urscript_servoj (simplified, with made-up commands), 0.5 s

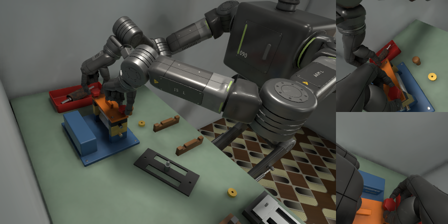R joints 57 20 -38 91 21 -95 43, 603 -158 143, 0 0 -100, 99 -17 0, 15, tips 15 27 124, 15 68 125, 7 45 63, -10 42 56, -22 41 51. L joints 87 17 -85 71 101 -58 -32, 546 -43 142, 0 0 -100, -15 99 0, 15, tips 16 -26 124, 15 -67 126, 6 -46 62, -10 -42 56, -22 -42 51. Torso joints 256. Base. Camera 725 467 544, -45 -66 -60, -87 47 14
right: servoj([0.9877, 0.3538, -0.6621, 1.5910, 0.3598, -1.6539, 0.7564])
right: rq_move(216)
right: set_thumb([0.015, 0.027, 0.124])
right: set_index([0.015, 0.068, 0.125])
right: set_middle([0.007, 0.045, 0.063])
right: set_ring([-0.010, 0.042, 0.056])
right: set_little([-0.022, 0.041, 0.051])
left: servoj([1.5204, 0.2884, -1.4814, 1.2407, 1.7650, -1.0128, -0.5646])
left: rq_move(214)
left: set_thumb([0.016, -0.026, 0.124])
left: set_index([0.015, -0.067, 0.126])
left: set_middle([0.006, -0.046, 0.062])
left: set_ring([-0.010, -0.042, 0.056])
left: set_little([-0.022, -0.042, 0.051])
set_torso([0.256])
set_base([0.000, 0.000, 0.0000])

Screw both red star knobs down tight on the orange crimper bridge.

right: servoj([1.0019, 0.4597, -0.6137, 1.5192, 0.8008, -1.4177, 0.1103])
right: rq_move(196)
right: set_thumb([0.014, 0.021, 0.124])
right: set_index([0.015, 0.073, 0.125])
right: set_ring([-0.011, 0.042, 0.057])
right: set_little([-0.022, 0.041, 0.052])
left: servoj([1.6047, 0.3375, -1.6212, 1.5155, 1.2332, -0.9261, 0.5134])
left: rq_move(195)
left: set_thumb([0.016, -0.021, 0.124])
left: set_index([0.016, -0.073, 0.126])
left: set_middle([0.006, -0.044, 0.066])
left: set_ring([-0.010, -0.041, 0.058])
left: set_little([-0.022, -0.040, 0.053])
set_torso([0.255])
